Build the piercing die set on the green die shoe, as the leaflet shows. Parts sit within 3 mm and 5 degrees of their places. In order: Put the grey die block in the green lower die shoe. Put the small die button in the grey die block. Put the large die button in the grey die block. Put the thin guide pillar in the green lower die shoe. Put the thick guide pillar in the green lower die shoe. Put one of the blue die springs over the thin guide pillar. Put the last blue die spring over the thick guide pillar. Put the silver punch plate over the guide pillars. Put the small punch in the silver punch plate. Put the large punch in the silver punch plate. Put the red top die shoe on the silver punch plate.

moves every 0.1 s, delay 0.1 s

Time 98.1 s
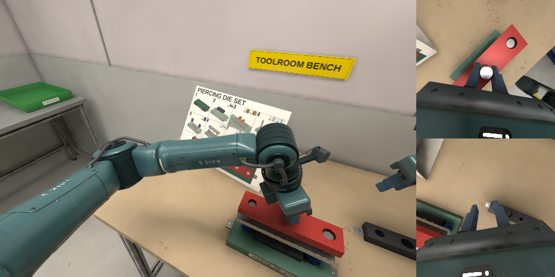C535 R613592329497594534599500510034e632551238 L546598315537593505512501401024e455564320

L499503500
L499502500
L499503499
L500502499
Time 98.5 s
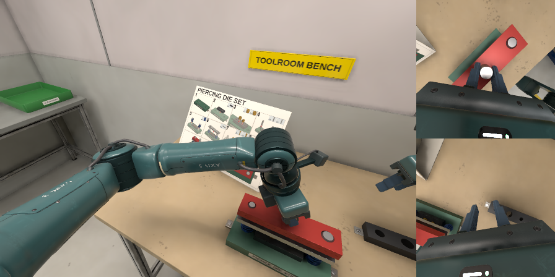C535 R613592329497594534599500510034e632551238 L546600315537593505512501401024e455565320

L500503500
L500503500
L499503500
L499502500
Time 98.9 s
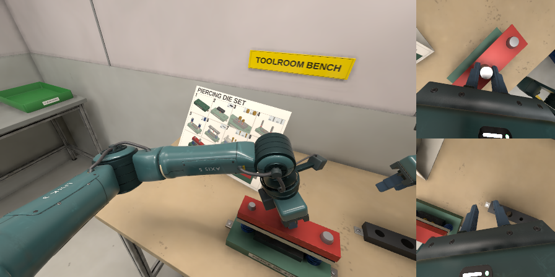C535 R613592329497594534599500510034e632551238 L546603315536593505512501401024e454567319

L499502500
L500501499
hold
L500499499
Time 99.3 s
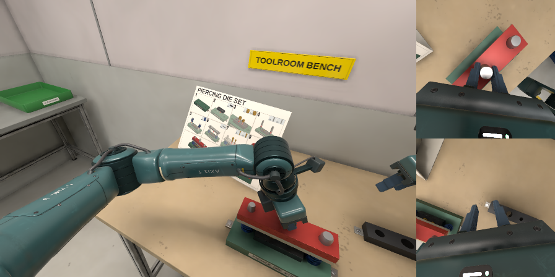C535 R613592329497594534599500510034e632551238 L546604315537593505512501401024e454568319

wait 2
L500501500501500500540
L500500500501500500540
L499499500500500500540
L500498500500500500540
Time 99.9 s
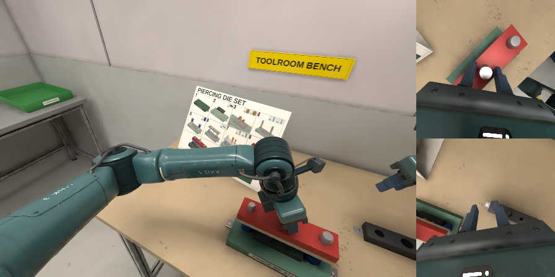C535 R613592329497594534599500510034e632551238 L547604315537593506512501401043e454568319

L500498500500500500540
L499497500500500500540
L494491501500499500532
L487485502500498501500
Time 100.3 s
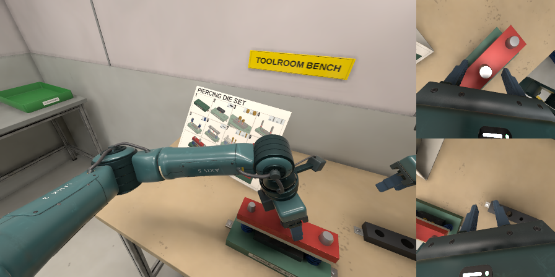C535 R613592329497594534599500510034e632551238 L546603315537593506512501401079e454567319

L472483505500495501500
L458483509500492501500
R500499500 L449487511500489501500
L446491512500489501500
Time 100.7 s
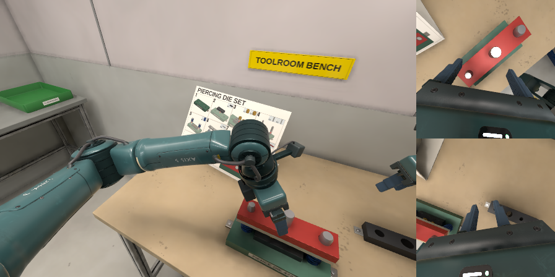C535 R613592329497594534599500510034e632551238 L533596317536593509521501402097e445564321

L445494512499489501500
L444496511499488501500
L444498511499488501500
L445498511499489501500
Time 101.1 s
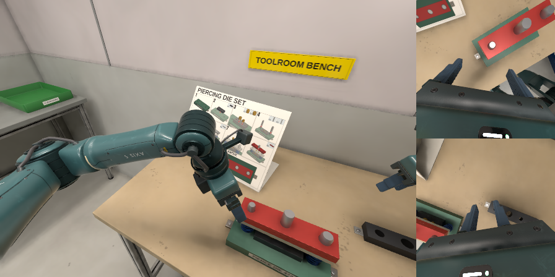C535 R613592329497594534599500510034e632551238 L509593321533593514537501407097e423563318

L448499511499490501500
L454500509500492501500
L466501506500495501500
L479501504
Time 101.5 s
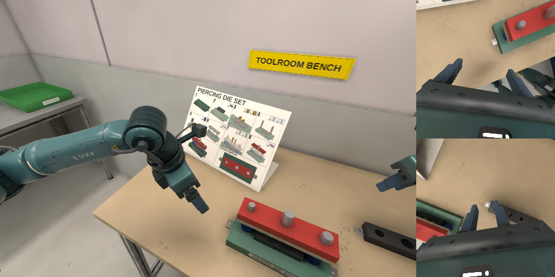C535 R613592329497594534599500510034e632551238 L489592325530594518549501413097e403561309

L491501502
L498500501
hold
hold
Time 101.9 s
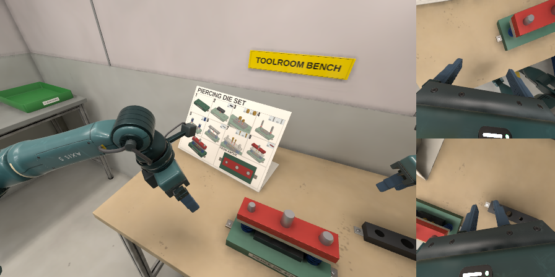C535 R613592329497594534599500510034e632551238 L485592326530594518550501413097e398560305

hold
hold
hold
hold
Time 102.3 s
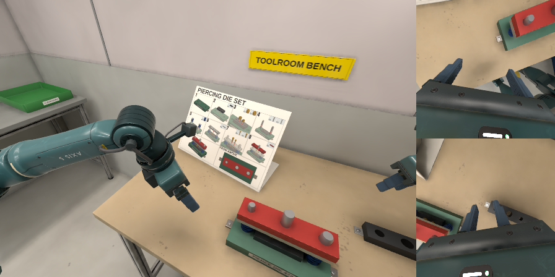C535 R613592329497594534599500510034e632551238 L485592326530594518550501413097e398560305

hold
hold
hold
hold
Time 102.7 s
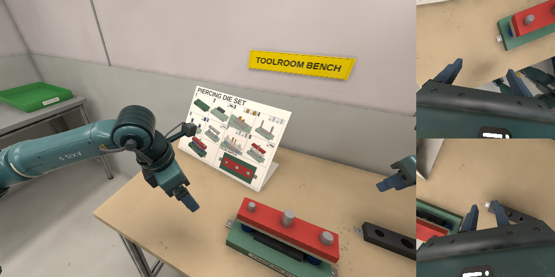C535 R613592329497594534599500510034e632551238 L485592326530594518550501413097e398560305

done
